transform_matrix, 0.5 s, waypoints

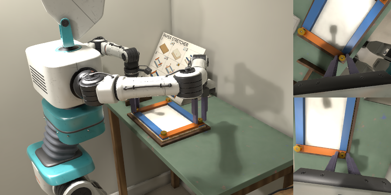R 501 -258 50, 0 0 -100, 99 -11 0, 33. L 351 21 50, 0 0 -100, -81 -59 0, 33. Base. Camera -365 -1206 771, 49 76 -43, 82 -56 -7
right matrix: 0.107 0.994 0.003 0.501 0.994 -0.107 0.000 -0.258 0.000 0.003 -1.000 0.050; gripper: 0.033
left matrix: 0.592 -0.806 0.001 0.351 -0.806 -0.592 -0.005 0.021 0.005 0.002 -1.000 0.050; gripper: 0.033
base: 0.000 0.000 0.000

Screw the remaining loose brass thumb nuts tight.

right matrix: -0.871 0.492 0.001 0.501 0.492 0.871 -0.004 -0.258 -0.003 -0.002 -1.000 0.050
left matrix: 0.975 0.222 0.005 0.351 0.222 -0.975 0.001 0.021 0.005 0.000 -1.000 0.050
